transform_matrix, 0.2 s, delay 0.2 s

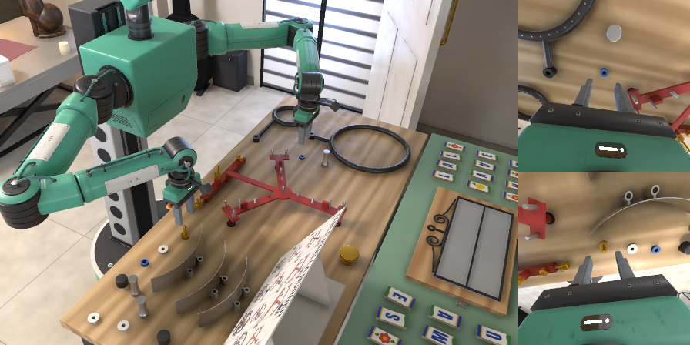R 419 -319 90, 0 -1 -100, 0 -100 1, 44. L 549 209 90, 0 0 -100, 1 -100 0, 42. Base. Camera 1037 -1076 1006, -36 70 -62, 88 48 3
right matrix: 1.000 0.004 -0.001 0.419 0.004 -1.000 -0.012 -0.319 -0.001 0.012 -1.000 0.090; gripper: 0.044
left matrix: 1.000 0.006 0.001 0.549 0.006 -1.000 -0.001 0.209 0.001 0.001 -1.000 0.090; gripper: 0.042
base: 0.000 0.000 0.000

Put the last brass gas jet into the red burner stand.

right matrix: 1.000 0.004 -0.001 0.419 0.004 -1.000 -0.012 -0.318 -0.001 0.012 -1.000 0.085
